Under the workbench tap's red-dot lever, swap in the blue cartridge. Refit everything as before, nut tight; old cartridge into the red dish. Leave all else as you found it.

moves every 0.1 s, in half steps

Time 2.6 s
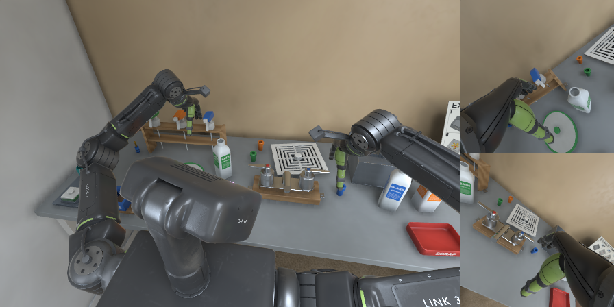C538 R568617372500600500520500598096t515488623i521606624m504606625r487607622l472604602e594577278 L465618442500600499480499402096t515512623i521394624m504394625r487393622l472396602e401608388

R498498498 L498498498
R498498498500510500500 L498498498500490500500
R498498498500526500500 L498498500500474500500
R498496500500536500500 L498498500500464500500
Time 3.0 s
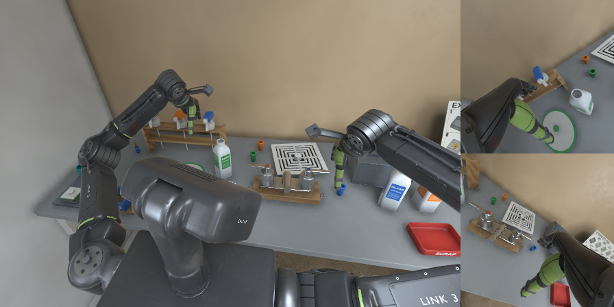C538 R568617372500600500533500595096t515488623i521606624m504606625r487607622l472604602e591574278 L465618442500600499492499400096t515512623i521394624m504394625r487393622l472396602e402607389

R498496500500538500500e473470510 L498498498502462500500
R498498498500538498500e489484519 L498498498502462500500
R498498498500538500500e498492526 L500498498500462500500e518474497
R500498500500538500500e500494530 L500498500500462498500e516462493
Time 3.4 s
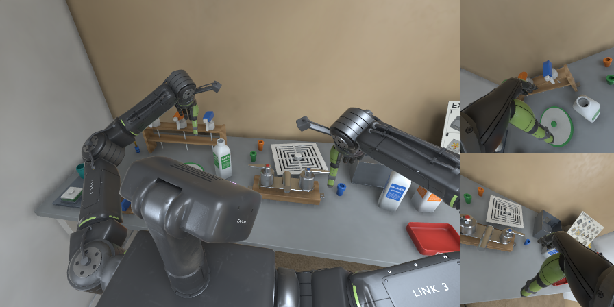C538 R568617372500600500558500581096t515488623i521606624m504606625r487607622l472604602e588570281 L465618442500600500521500402096t515512623i521394624m504394625r487393622l472396602e406604389

R500498500500538500500e500494534 L498498498500462500500e517458489
R498498498500538500500e498494536 L498500498500462500500e521456489
R498498498500538500500e498496536 L498498498500462500500e525458488
R498498498500530500500e498498530 L498498500500472500500
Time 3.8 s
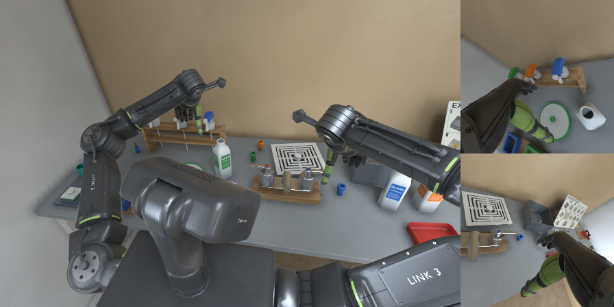C538 R568617372500600500578500562096t515488623i521606624m504606625r487607622l472604602e588569289 L465618442500600500547500412096t515512623i521394624m504394625r487393622l472396602e411595387

L498498500500488500500
L498498498
Le496494496
hold
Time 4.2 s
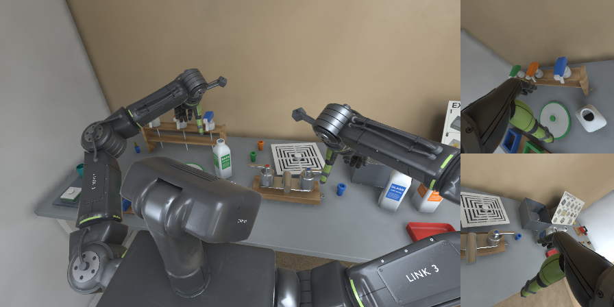C538 R568617372500600500580500560096t515488623i521606624m504606625r487607622l472604602e588569290 L465618442500600500550500413096t515512623i521394624m504394625r487393622l472396602e412593386

hold
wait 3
R498496498
L498496498
R498496498
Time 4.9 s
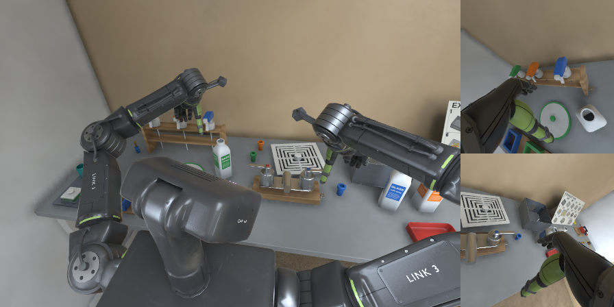C538 R568617372499600500580500560096t515488623i521606624m504606625r487607622l472604602e588569290 L465618442500600500549500413096t515512623i521394624m504394625r487393622l472396602e412593386

hold
L498498498
hold
Lr500502501
Li501500500m501500500r500525500l501510505
Li502500500m502500500r501555484l504540505
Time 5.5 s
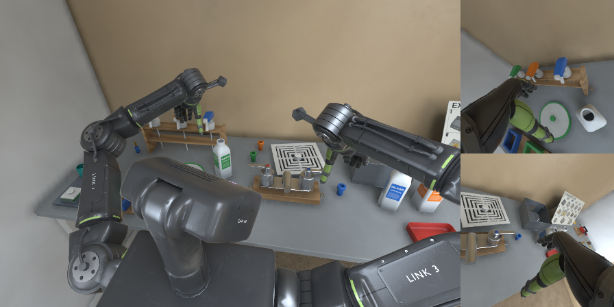C538 R568617372500600500580500560096t515488623i521606624m504606625r487607622l472604602e588569290 L465618442500600500549500413096t515512623i522395624m505394625r487411623l473403606e412593386

Li502500500r502558458l507562483
Lr502536447l506550456
Lr501511464l503522457
Lr501501486l500501478
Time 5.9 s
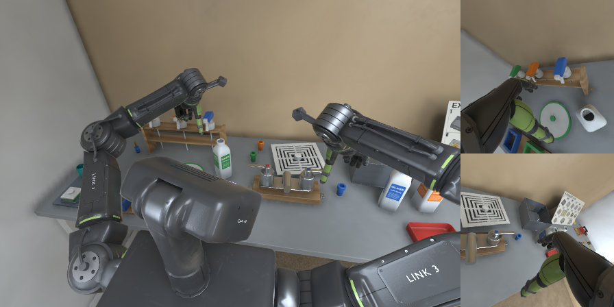C538 R568617372500600500580500560096t515488623i521606624m504606625r487607622l472604602e588569290 L465618442500600500549500413096t515512623i523394624m506394625r490460568l479462565e412593386

Lr500499497l500499494
Lr500500498l501500498
Rr500498500 Ll501500498
Ri501500500m501500500r500475500l501490505
Ri502500500m502500500r501445484l504460505 Ll500500498
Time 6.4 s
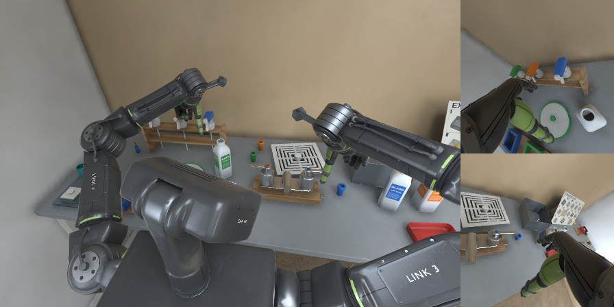C538 R568617372500600500580500560096t515488623i522605624m505606625r487589622l473597606e588569290 L465618442500600500549500413096t515512623i523394624m506394625r490460566l479461561e412593386

Ri502500500r502442458l507438483
Rr502464448l506450456
Rr501489464l503478457
Rl500499478
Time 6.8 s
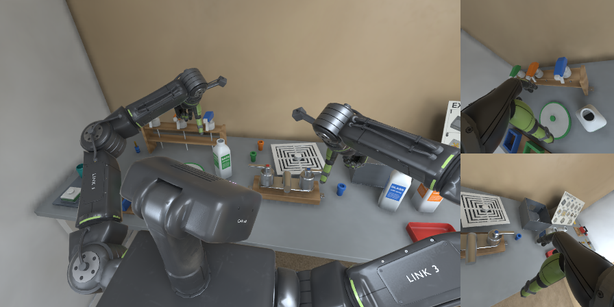C538 R568617372500600500580500560096t515488623i523606624m506606625r490540569l479538565e588569290 L465618442500600500549500413096t515512623i523394624m506394625r490460566l479461560e412593386

Rr501500496l500501494
R498496498l501500498 L498496498
R498486498l501500498e500488502 L498486498e498488500
R498470498e500472502 L498472498e498474500
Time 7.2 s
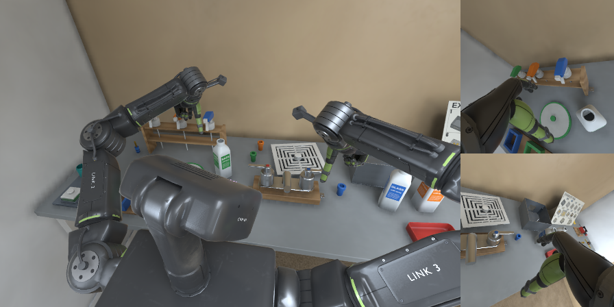C538 R568615372500600500580500560096t515488623i523606624m506606625r491540567l479539562e588568290 L465616442500600500549500413096t515512623i523394624m506394625r490460566l479461560e412592386

R498462498l500500498e500462502 L498462498e498464500
R498466498e500466502 L498468498e498468500
R498480498l500500499e500480502 L498480498e500480500
hold
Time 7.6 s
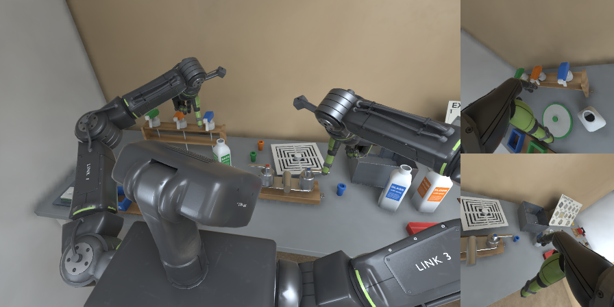C538 R568610372500600500580500560096t515488623i523606624m506606625r491540567l479539560e588561290 L465610442500600500549500413096t515512623i523394624m506394625r490460566l479461560e412585386

R498498498
L498496498
hold
hold
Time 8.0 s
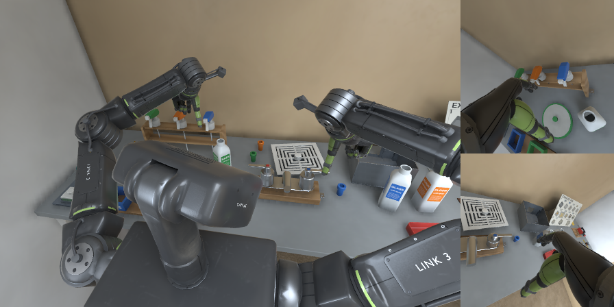C538 R568610372500600500580500560096t515488623i523606624m506606625r491540567l479539560e588561290 L465610442500600500549500413096t515512623i523394624m506394625r490460566l479461560e412586386

B502502494
B506507479
B511513461
B515516449
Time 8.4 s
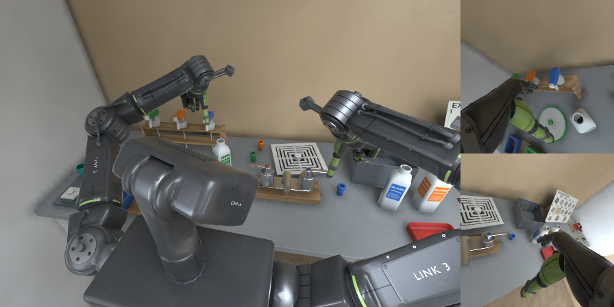C538 R571610369499600500584500555096t515488623i523606624m506606625r491540567l479539560e585561287 L472610445500600500544500410096t515512623i523394624m506394625r490460566l479461560e415585393

B516516449
B512513461
B506507479
hold
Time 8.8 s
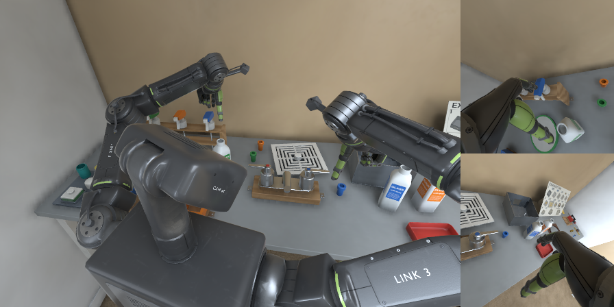C538 R574610365500600500589500545096t515488623i523606624m506606625r491540567l479539560e579561280 L485611452500600500533500406096t515512623i523394624m506394625r490460566l479461560e423585406

hold
hold
hold
hold
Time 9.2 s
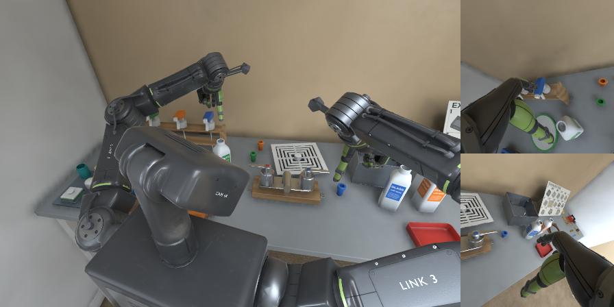C538 R575610364499600500589500545096t515488623i523606624m506606625r491540567l479539560e579561280 L485610451500600500533500406096t515512623i523394624m506394625r490460566l479461560e423585405

hold
hold
hold
L490486499t500492501i500511501m500508500e494488494
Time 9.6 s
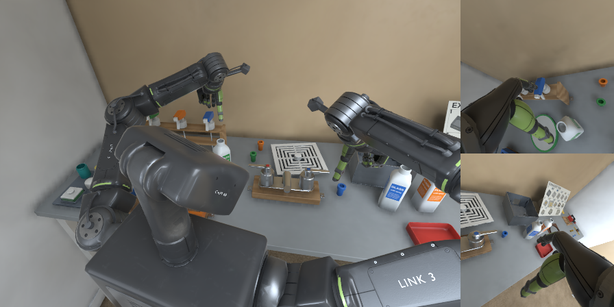C538 R575610364500600500589500545096t515488623i523606624m506606625r491540567l479539560e579561280 L485610451500600500533500406096t515512623i523395624m506394625r490460566l479461560e423585405

L478476505500502500500t500488501i500515501m500512500e485478489
L453478515500504500500t500486501i501513500m500512500e463484490
L430484524500506500500t500488500i501511500m500512500
L410494530500508498500t500487500i500512500m500512500
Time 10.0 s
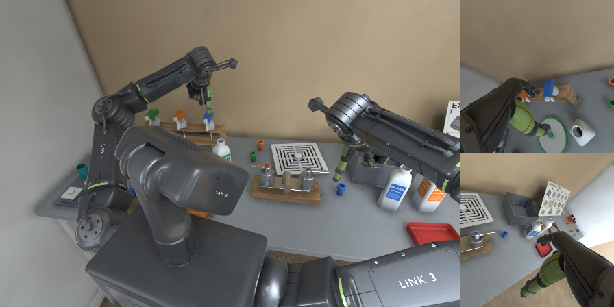C538 R575610364499600500589500545096t515488623i523606624m506606625r491540567l479539560e579561280 L474606455499600500530500405067t515495624i524414625m506411625r490460566l479461560e416583403

L400502534500508498500t500487500i500512500m500512500
L396510536500508500500t500489500i500505500m500511500
L398512536502508500500t500497500i500504500m500505500e423522485
L398512536502508500500t500498500m500504500
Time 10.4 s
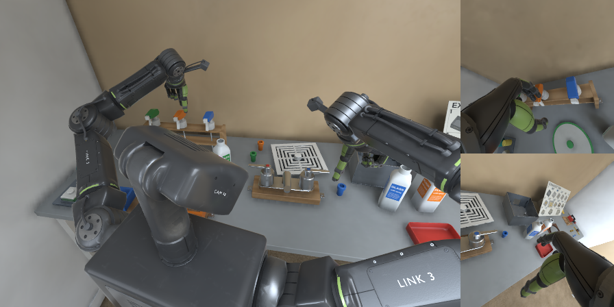C538 R574610364500600500589500545096t515488623i523606624m506606625r491540567l479539560e579561280 L452609464500600500524500403046t515484624i524423625m506422625r490460566l479461560e398588402

L398510534500508500500t500497500i500503500
L398512536500508500500t501485498i499508499m500508498r500499498l500499498
L400512536502508500500t500495499i500503499m500503499r500499500l500500499
L400512536502508500500t500503500i500498500m500499500r500500501
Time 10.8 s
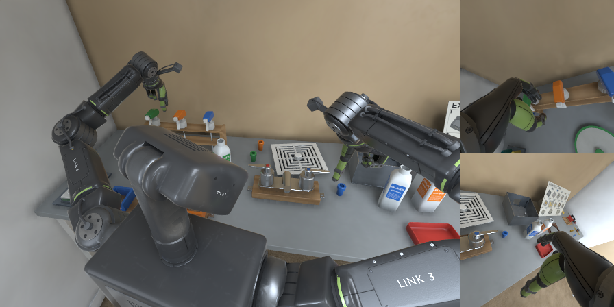C538 R574610364500600500589500545096t515488623i523606624m506606625r491540567l479539560e579561280 L430612472500600500518500402032t516476623i523429625m506428624r490459565l478461559e386594398

L400512536500508500500
L400512536500508500500
L400512536502508500500
L402514536502508502500
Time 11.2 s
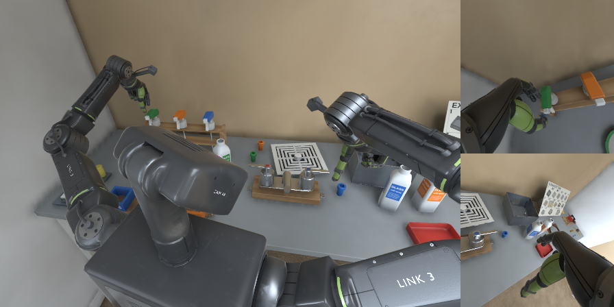C538 R574610364500600500589500545096t515488623i523606624m506606625r491540567l479539560e579561280 L408615480501600500512500401042t515482624i524425625m506425625r490460566l478461559e379599395

L404520534502506502500
L410536530502506500500e484514493
L418554527502508500500e482518493
L432572524502508502500
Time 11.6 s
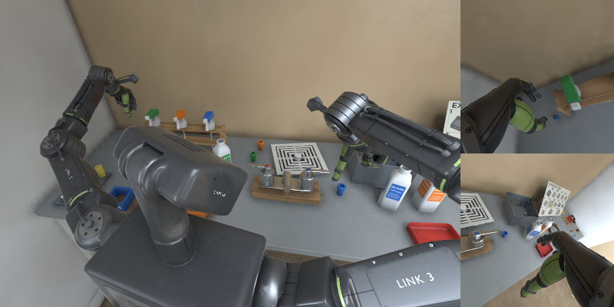C538 R574610364500600500589500545096t515488623i523606624m506606625r491540567l479539560e579561280 L389625487500600500506500400042t515482624i524425625m506425625r490460566l478461559e375603393

L449586519502508500500
L463596512502508500500
L476598506500508500500
L486592503500506500500
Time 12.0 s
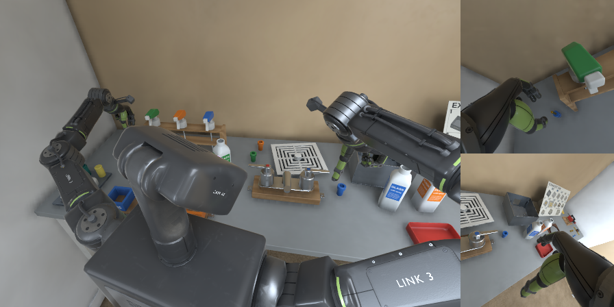C538 R574609364500600500589500545096t515488623i523606624m506606625r491540567l479539560e579561280 L382646490500600500499500400042t515482624i524425625m506425625r490460566l478461559e372611392

L494580502502506500500
L498558500
L502538498500502500500
L502516498500502500500
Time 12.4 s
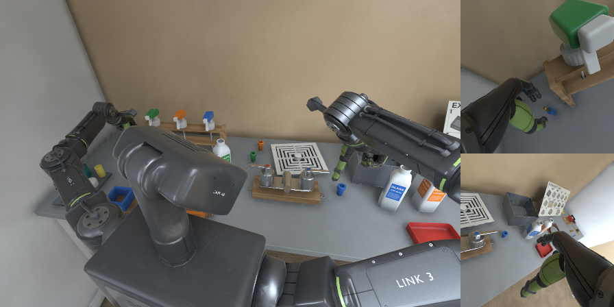C538 R574610364500600500589500545096t515488623i523606624m506606625r491540567l479539560e579561280 L381658491501600500497500400042t515482624i524425625m506425625r490460566l478461559e370616391

hold
hold
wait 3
L504496498
hold
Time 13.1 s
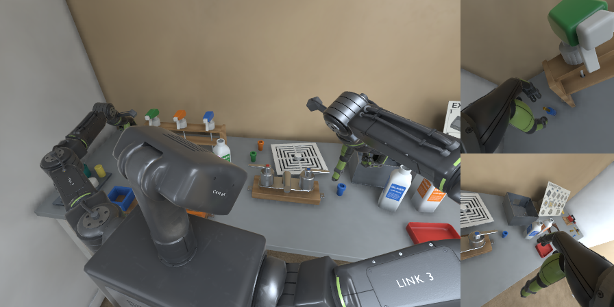C538 R574610364500600500589500545096t515488623i523606624m506606625r491540567l479539560e579561280 L381658491501600500497500400042t515482624i524425625m506425625r490460566l478461559e370617391

hold
L502496498
hold
L502498498
L502508502500500502500
L502522506
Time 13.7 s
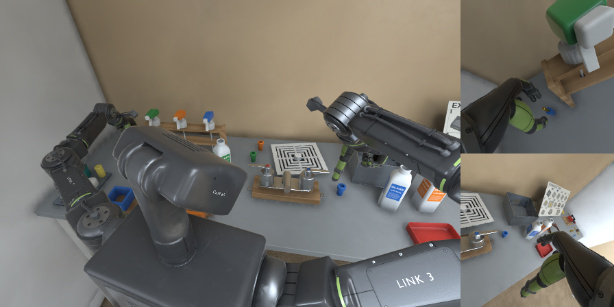C538 R574610364500600500589500545096t515488623i523606624m506606625r491540567l479539560e579561280 L381660491500600500497500400042t515482624i524425625m506425625r490460566l478461559e370617391

L500540506e506506502
L500550502
L500550500
L502544498t500495500i500504500m500504500
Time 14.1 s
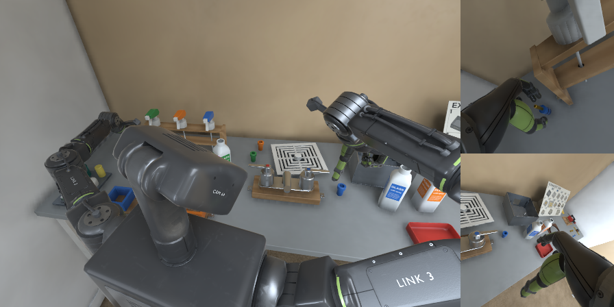C538 R574610364500600500589500545096t515488623i523606624m506606625r491540567l479539560e579561280 L381671492500600500496500400041t515481624i524425625m506425625r490460566l478461559e371619392

L502528498
L502512498t500495500i500505500m500504500
Lt500496500i500504500m500504500
Li500504500m500504500
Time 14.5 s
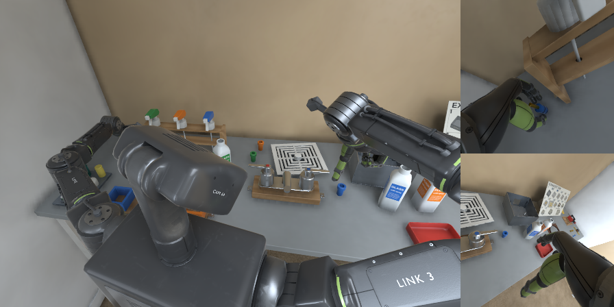C538 R574610364500600500589500545096t515488623i523606624m506606625r491540567l479539560e579561280 L381674492500600500496500400029t515475624i524431625m506431625r490460566l478461559e371621392

Lt500497500i500504500m500504500
L500498498t500497500i500504500m501504500
Lt499496500i500504500m501504500
Lt499496500i500505500m500504500
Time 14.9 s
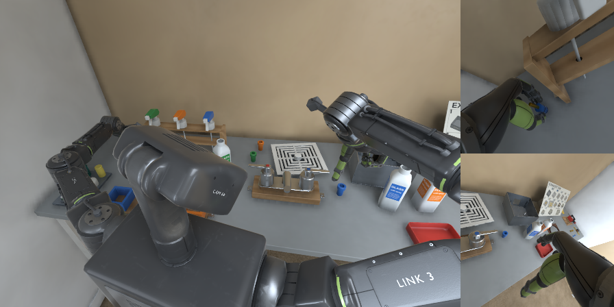C538 R574610364500600500589500545096t515488623i523606624m506606625r491540567l479539560e579561280 L381674492500600500496500400022t515472624i524435625m507435625r490460566l478461559e371621392

Lt500496500i500505500m500504500
Lt500496500i500505500m500504500
Lt500496500i500505500m500504500
Lt500499500i500501500m499500500
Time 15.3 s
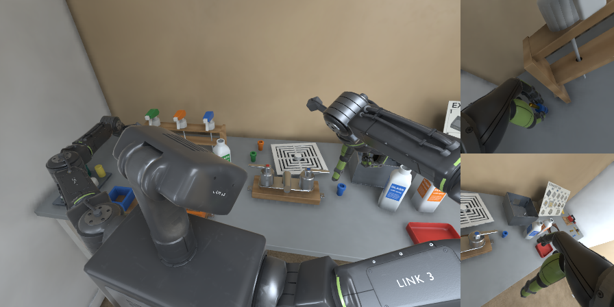C538 R574610364500600500589500545096t515488623i523606624m506606625r491540567l479539560e579561280 L381674492500600500496500400014t515469625i524441626m506439626r490460566l478461559e371621392

Lt500495498i500501499m500502499r500500499
Lt501491497i499503498m500504498r500500497l501499498
L502496500
L502484498r500500497l501499497
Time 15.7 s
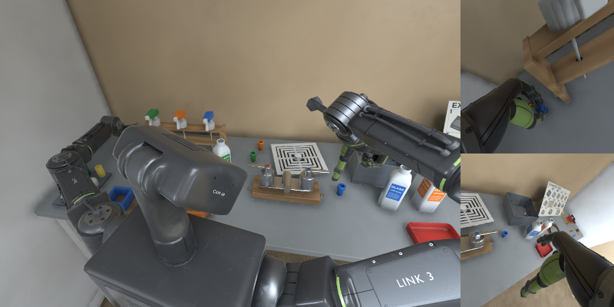C538 R574610364500600500589500545096t515488623i523606624m506606625r491540567l479539560e579561280 L381674492500600500496500400013t515468624i524441625m506439625r490460563l479460557e371621392

L502468496r500500497
L501444490r500500497l500500498
L503426482r500500497l500500498
L504416466
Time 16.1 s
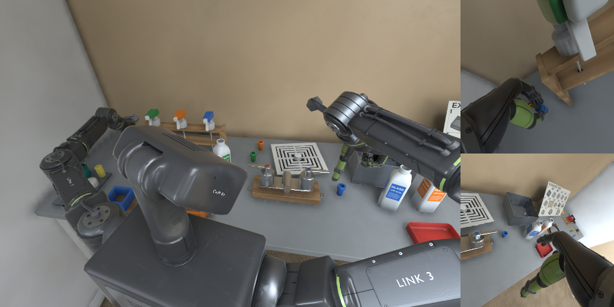C538 R574610364500600500589500545096t515488623i523606624m506606625r491540567l479539560e579561280 L381661489500600500497500400013t515468624i524441625m506439625r490460560l479460554e369618390

L509414448r500499497l500499498
L518416433
L529424426t500492498i499504499m500505498r500499498l500499498
L543434425498506500500t501490498i499505499m500506498r500499498
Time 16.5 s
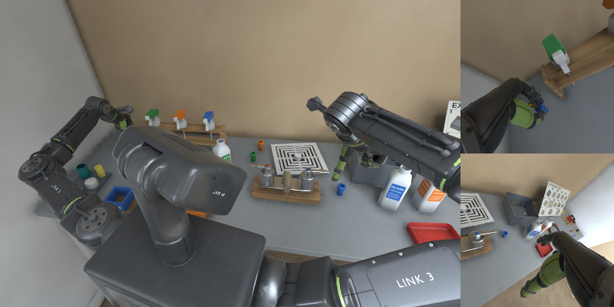C538 R574609364500600500589500545096t515488623i523606624m506606625r491540567l479539560e579561280 L385645475499600501497501400013t515468624i523441625m507439625r490459557l478459552e361615381

L555438427498512500500
L566444432498516500500t501490497r500499499l500499499
L576450439498516498500r499499499
L586458445498514498500e504486502
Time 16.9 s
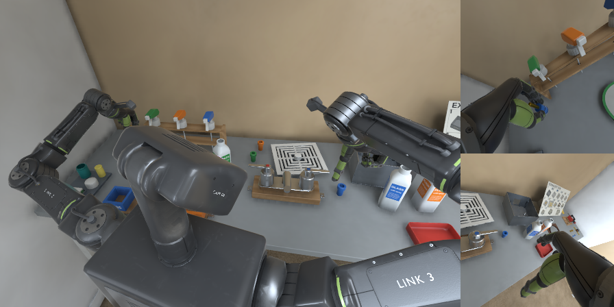C538 R574609364500600500589500545096t515488623i523606624m506606625r491540567l479539560e579561280 L399633461500600501486501401013t515468624i523441625m507439625r490458556l478458551e358614377

L593462452498514500500
L599466460498516500500
L600472466498516500500
L602476470498514500500
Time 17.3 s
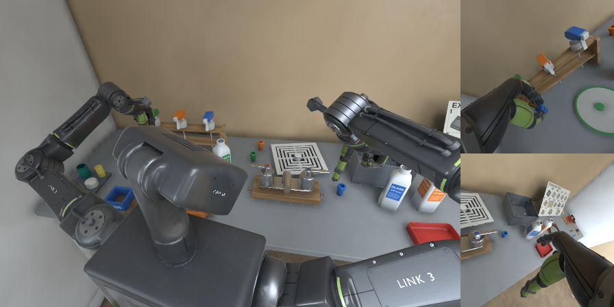C538 R574610364500600500589500545096t515488623i523606624m506606625r491540567l479539560e579561280 L420627453499600500476500403013t515468624i523441625m507439625r489457556l478458551e362611381

L604480474498514500500e536474538
L604482476498514500500
L604482478500514500500
L605484481500516498500
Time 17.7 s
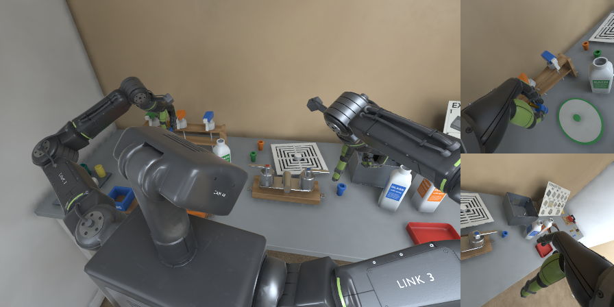C538 R574610364500600500589500545096t515488623i523606624m506606625r491540567l479539560e579561280 L443623448499600500465500406013t515468624i523441625m507439625r489457556l478458551e370606390

L605488483500516498500
L605490485500514500500e560472540
L605488485500514500500e566470538
L605490487500514500500e572474537
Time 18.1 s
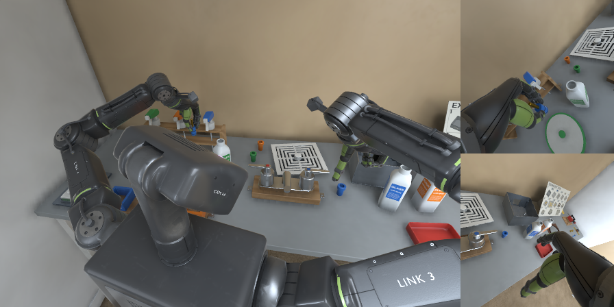C538 R574610364500600500589500545096t515488623i523606624m506606625r491540567l479539560e579561280 L466621445499600500455499411013t515468624i523441625m507439625r489457556l478458551e384600399

L605494489500514500500e572480533
L605496491500514500500
L605498495500514498500
L604502498502514498500
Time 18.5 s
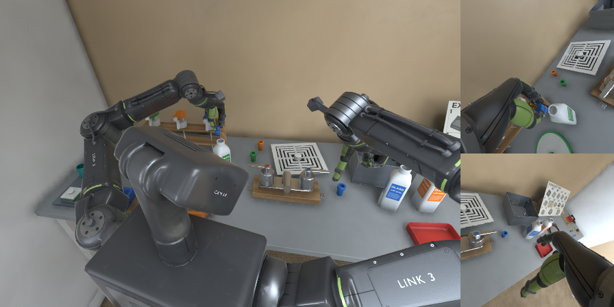C538 R575610364500600500589500545096t515488623i523606624m506606625r491540567l479539560e579561280 L489621443499600499446499416013t515468624i523441625m507439625r489457556l478458551e401596406

L604504500502514498500
L604510504502514500500
L600520506500514500500e586498509
L596532508500514498500
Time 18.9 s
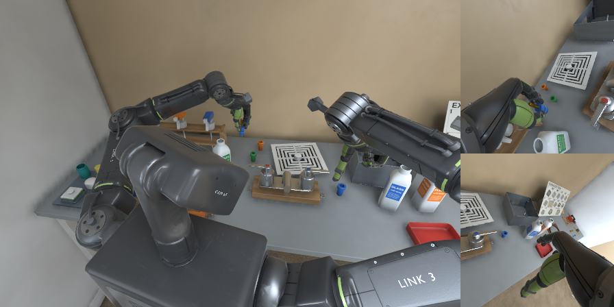C538 R575610364500600500589500545096t515488623i523606624m506606625r491540567l479539560e579561280 L511625444499600499437499422013t515468624i523441625m507439625r489457556l478458551e420596409

L590546510502512498500
L573566511502508498500t500490497m499506497r500499500
L556582509
L536594504
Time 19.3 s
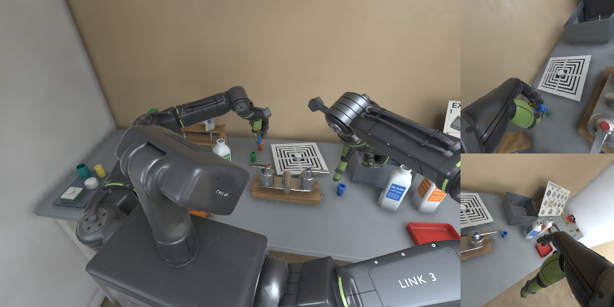C538 R575610364500600500589500545096t515488623i523606624m506606625r491540567l479539560e579561280 L527641446499600500433499426012t515468624i523441625m506439625r490457556l478458551e435602410

L522602501e518546507
L512602501e506542504
L506602500500500500500
L500594498
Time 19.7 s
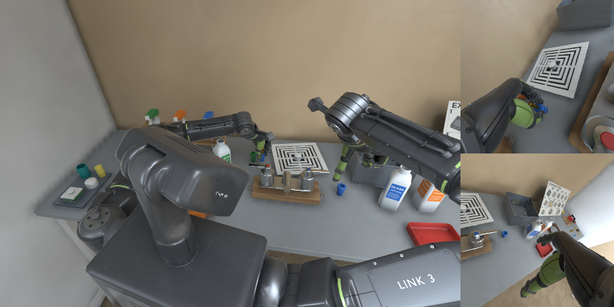C538 R575610364499600500589500545096t515488623i523606624m506606625r491540567l479539560e579562280 L530663446499600500433499425012t515468624i523441625m506439625r490457556l478458551e437612411

L498578500
L498558500
L498536500t501493498i500503499m500505498
L498516498t500498500i500501500m500502500
